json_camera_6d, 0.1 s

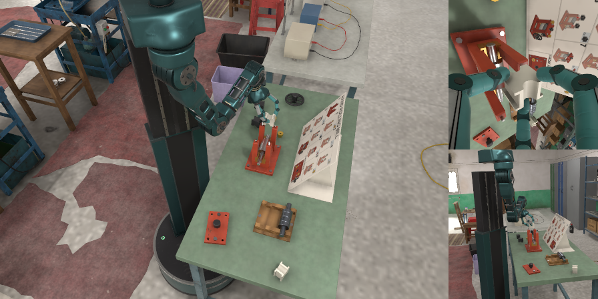R 198 -148 1480, 49 76 43, 49 17 -86, 43, tips 0 -29 152, 25 14 152, -27 16 152. Base. Camera 1233, -2 -66 -75
{"arm": {"position": [0.198, -0.148, 1.480], "rotation": [0.722, -0.632, 0.282, 0.486, 0.173, -0.857], "gripper": 0.043, "thumb": [0.000, -0.029, 0.152], "index": [0.025, 0.014, 0.152], "middle": [-0.027, 0.016, 0.152]}, "base": [0.000, 0.000, 0.000]}

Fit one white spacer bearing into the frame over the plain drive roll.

{"arm": {"position": [0.198, -0.137, 1.490], "rotation": [0.728, -0.625, 0.280, 0.484, 0.181, -0.856], "gripper": 0.028, "thumb": [0.000, -0.026, 0.151], "index": [0.021, 0.012, 0.150], "middle": [-0.019, 0.011, 0.150]}, "base": [0.000, 0.000, 0.000]}
